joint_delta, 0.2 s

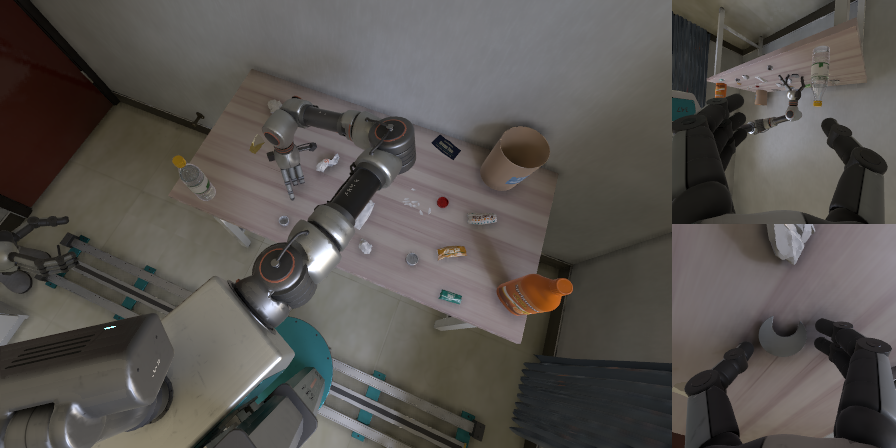R joints 75 84 -95 99 -95 71 42, 424 -512 22, 0 -1 -100, -90 43 0, 71, tips 0 -45 145, 23 43 146, 0 43 147, -23 102 129. L joints 62 37 -55 86 -58 79 24, 528 66 266, -27 -83 -48, 95 -30 0, 89, tips 0 54 145, 23 -53 146, 0 -53 147, -23 -53 147. Torso joints 589. Base. Camera -83 -253 1005, 25 -23 -94, -69 -73 -1

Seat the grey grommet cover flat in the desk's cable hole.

R494498498498498492500501t500500500r500500500 L500500500500500500500501t500501500i500500500m500500500r500500500 B500500500
